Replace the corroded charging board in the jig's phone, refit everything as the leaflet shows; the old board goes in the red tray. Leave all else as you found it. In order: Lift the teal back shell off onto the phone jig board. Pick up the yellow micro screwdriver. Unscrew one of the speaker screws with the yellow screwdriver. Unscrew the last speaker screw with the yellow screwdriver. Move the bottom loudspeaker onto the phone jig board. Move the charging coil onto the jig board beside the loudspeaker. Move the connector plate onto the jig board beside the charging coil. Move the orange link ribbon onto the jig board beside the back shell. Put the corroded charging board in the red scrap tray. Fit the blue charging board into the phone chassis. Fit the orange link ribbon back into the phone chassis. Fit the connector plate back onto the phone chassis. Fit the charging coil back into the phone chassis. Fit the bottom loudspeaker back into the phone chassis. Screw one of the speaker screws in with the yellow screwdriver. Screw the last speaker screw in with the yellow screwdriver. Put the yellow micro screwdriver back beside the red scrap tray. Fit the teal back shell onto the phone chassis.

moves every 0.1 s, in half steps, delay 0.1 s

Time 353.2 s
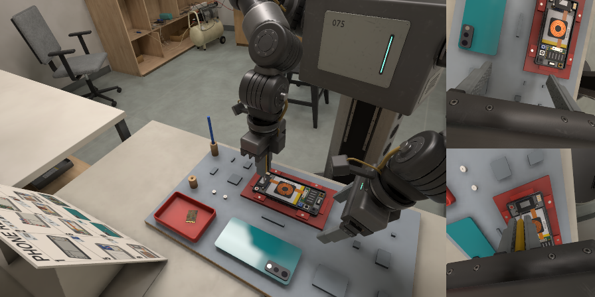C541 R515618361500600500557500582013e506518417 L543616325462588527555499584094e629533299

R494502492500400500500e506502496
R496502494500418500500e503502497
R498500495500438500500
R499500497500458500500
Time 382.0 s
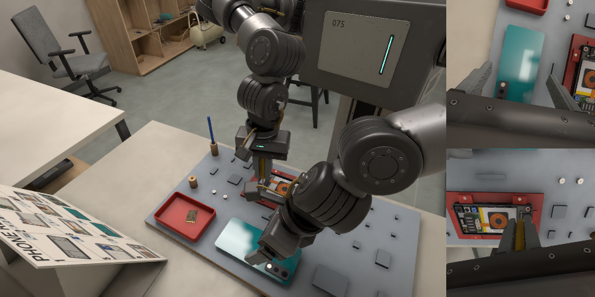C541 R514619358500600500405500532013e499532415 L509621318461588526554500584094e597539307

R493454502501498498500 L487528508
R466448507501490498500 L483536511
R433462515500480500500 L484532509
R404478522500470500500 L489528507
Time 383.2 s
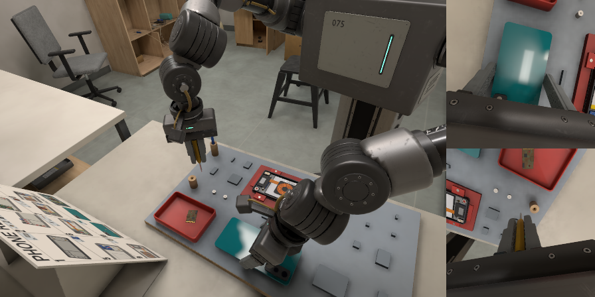C541 R474610366501600500400501490013e490526427 L505632320461588526554500584081e592546308

R472520507
R484512503
hold
hold
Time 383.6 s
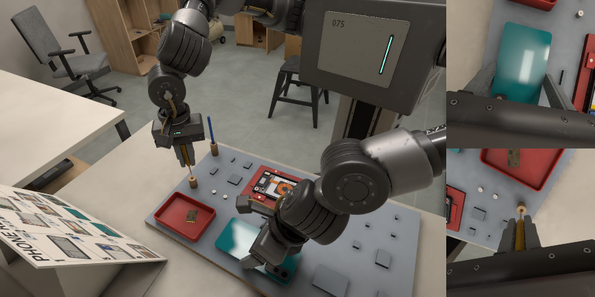C541 R468614368501600500401501489013e488529427 L505632320461588526554500584081e592546308

hold
R502500501
L501498503
L502486501
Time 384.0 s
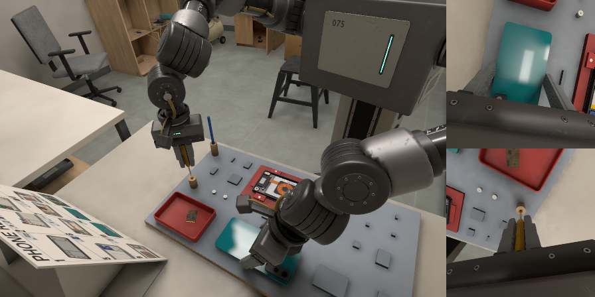C541 R468614368500600500401500489013e488529427 L505632320461588526554500584081e592546308

L501472503
L508458513
L519454532
L537466557
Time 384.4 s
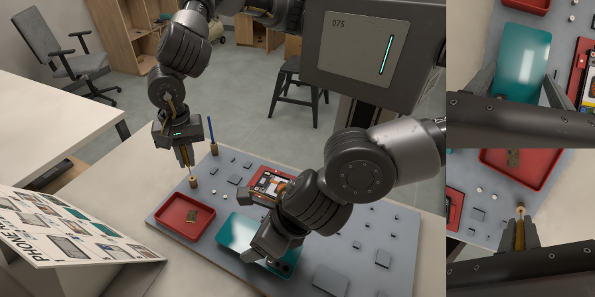C541 R468614368501600500401501489013e488529427 L506626322460588526554500584081e593543308

L554484582e536472489
L563496598e533478490
L563498598e525482494
L558502590e516488497
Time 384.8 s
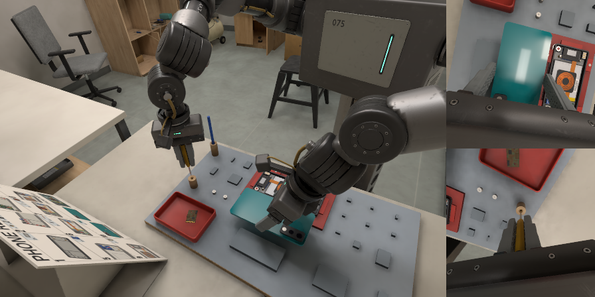C541 R468614368501600500401501489013e488529427 L516623337460588525554500584081e600538306

L550504581
L542510568
L536518555
L524524536
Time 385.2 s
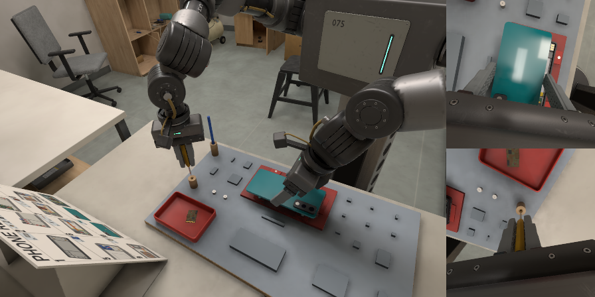C541 R468614368501600500401500489013e488529427 L526624352460588525554500584081e602536306

L514524522
L505516510
hold
hold
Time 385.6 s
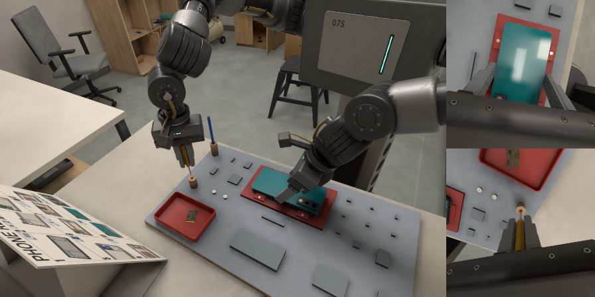C541 R468614368501600500401501489013e488529427 L528628356461588526554500584081e600539305

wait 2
R500510500 L502502501
R502520501499498502500 L502504501
R501526503 L501506503
R502526501 L500504500
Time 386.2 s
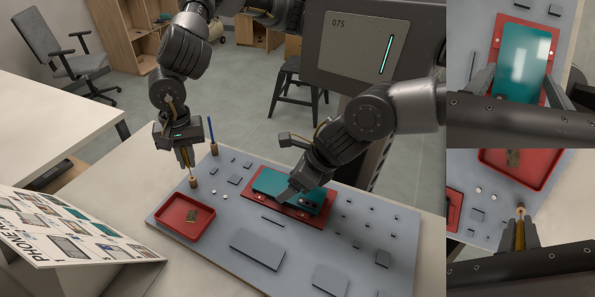C541 R468616368500600500401500489013e488530427 L528629356461588526554500584081e600539305

R500530500 L500504500
R500534500 L500504500
R500530500
R500522500
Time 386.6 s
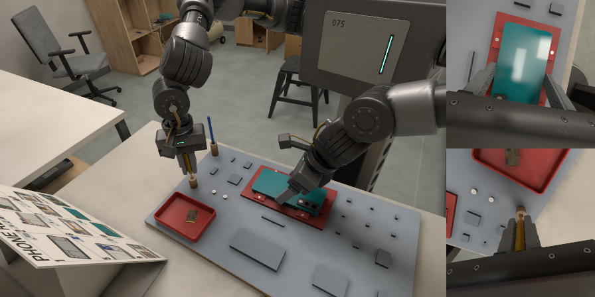C541 R468621368500600500401500488013e486534426 L528630356461588526554500584081e600540305

R502512501
R500504500500500500531 L502500501500500500510
R500500500 L502500501500500500509
hold
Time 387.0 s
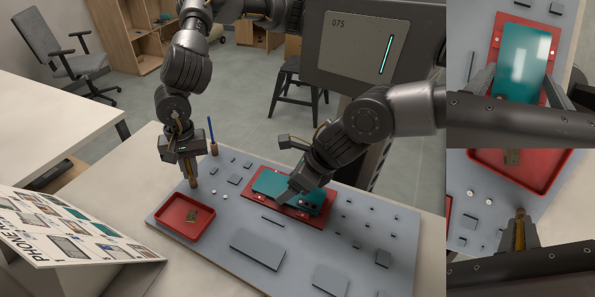C541 R468624368500600500401500488013e486535426 L528630356461588526554500584081e600540305

hold
hold
hold
hold
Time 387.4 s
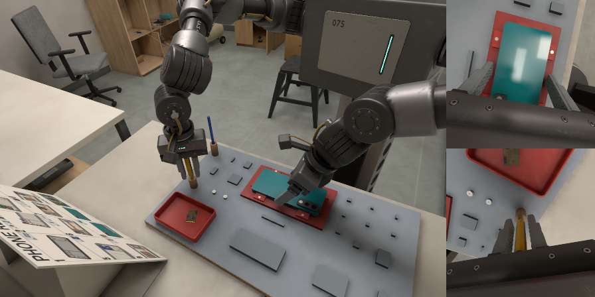C541 R468624368500600500401500488032e486536426 L529630356461588526554500584090e600540305

hold
R500496500 L500498500
R500474500 L500490500
R499448502 L500480500
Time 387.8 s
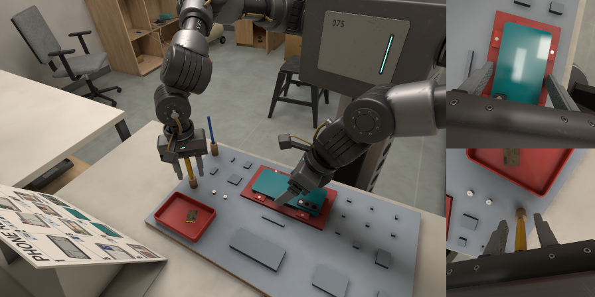C541 R468624368500600500401500488044e486535426 L529630356461588526554500584090e600540305

R501422503 L500482500
R501410504 L502490501500500500460
R499404504
R495408509
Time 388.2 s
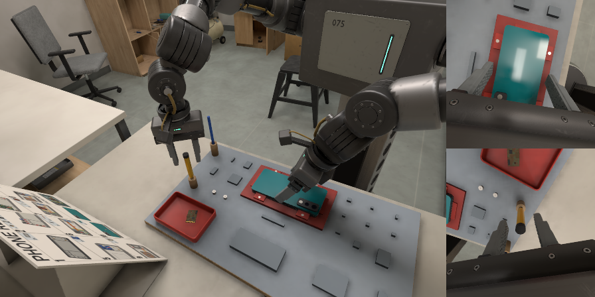C541 R468609368500600499401500488044e488528428 L529627356461588526554500584090e601538305

R488418517
R482432528
R482452528
R486468523
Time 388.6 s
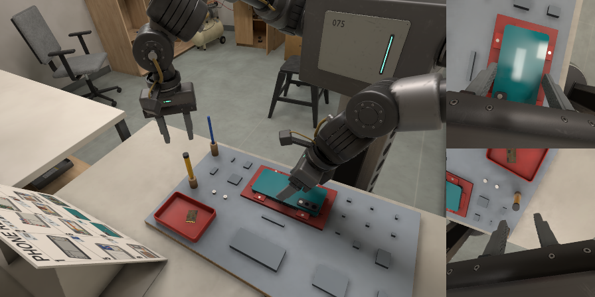C541 R465594372500600499401500488044e492519430 L529627356461588526554500584070e601538305

R492484512 L497508501
L496514501
L497520501
L497518501
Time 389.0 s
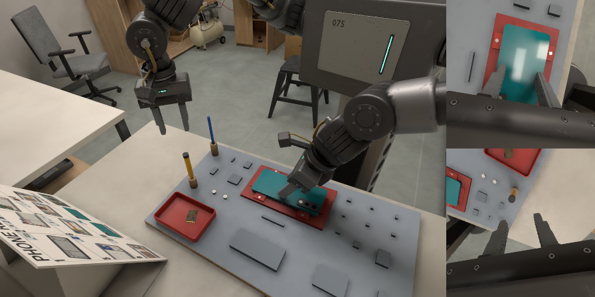C541 R464591374500600500401500488044e492517432 L528629356461588526554500584050e600539305

L501520503
L501524503
L502526501
hold
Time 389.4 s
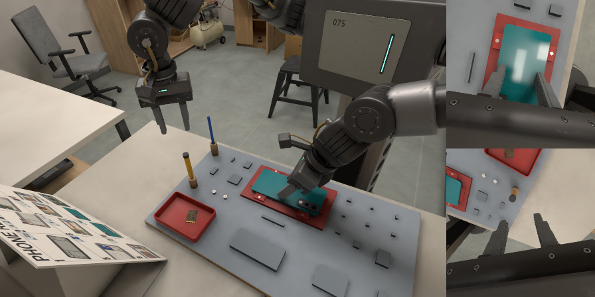C541 R464591374500600500401500488044e492517432 L528629356460588526554500584050e600540305

L499524502
R496502499
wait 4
R493502495
R493504495
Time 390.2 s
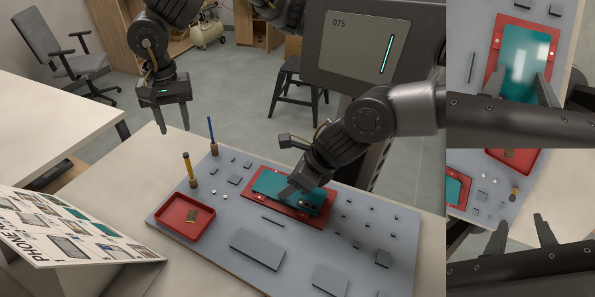C541 R464591374500600500401500488044e492517432 L528629356460588526554500584050e600540305

hold
hold
hold
L499500502501500498500e496490505
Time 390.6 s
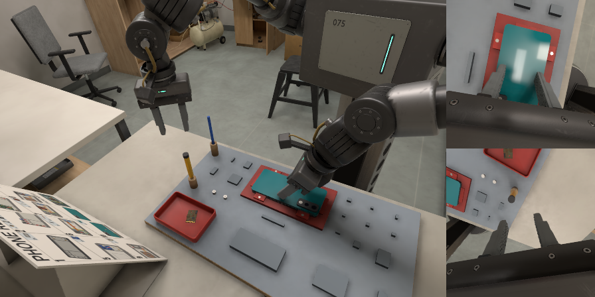C541 R464591374500600500401500488044e492517431 L528629356460588526554500584050e600540305

R497502497 L502476501
L503448499
L509426493500500500530
L524416481
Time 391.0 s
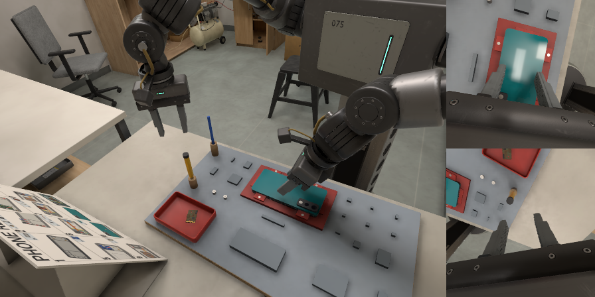C541 R463592374500600500401500488044e492517431 L528624356461588526554499584050e601536306

L536414468
L544414458e582446495
L547416455
L546424459
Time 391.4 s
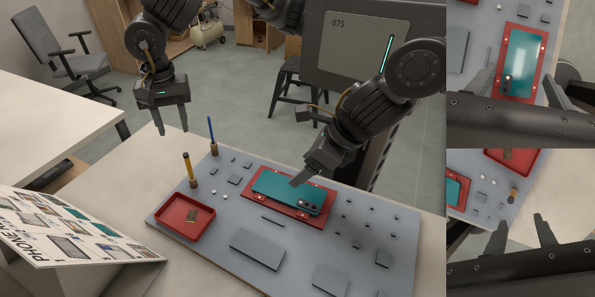C541 R463592374500600500401500488044e492517431 L535607350460588526554499584080e613527305

L540434465
L528452474
L519468481
L510484491
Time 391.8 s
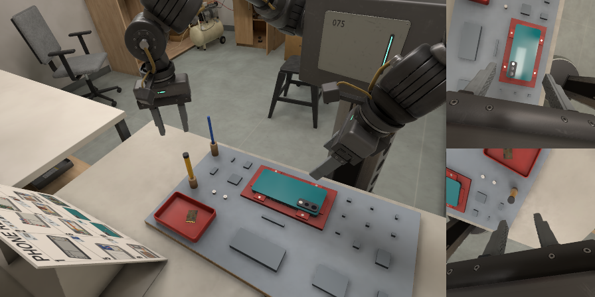C541 R464591374500600500401500488044e492517431 L542595344460588526554499584080e627521304

hold
hold
hold
hold
hold
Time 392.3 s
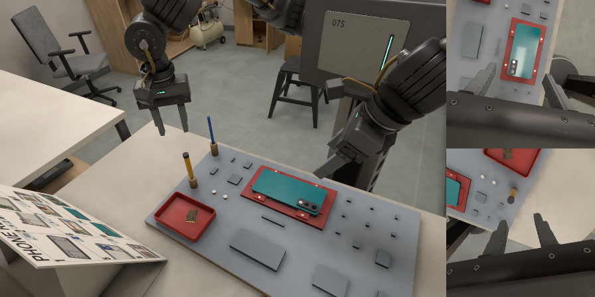C541 R463592374500600500401500488044e492517431 L543594343461588526554499584080e629520305

L500502500
hold
hold
hold
hold
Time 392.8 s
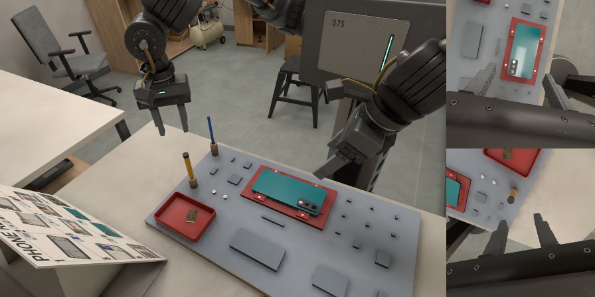C541 R463592374500600500401500488044e492517431 L543594343461588526554499584080e629520305

hold
hold
hold
hold
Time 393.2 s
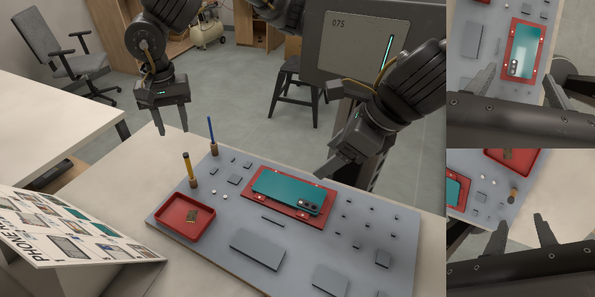C541 R463592374500600500401500488044e492517431 L543594343461588526554499584080e629520305

hold
hold
hold
hold
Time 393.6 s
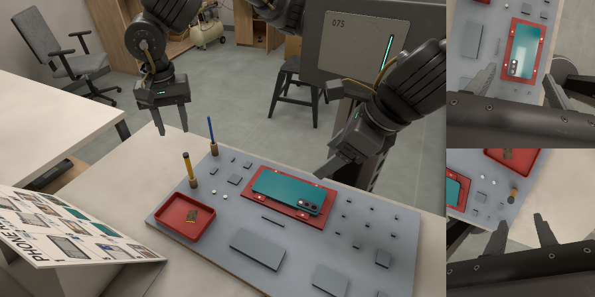C541 R463592374500600500401500488044e492517431 L543594343461588526554499584080e629520305

done
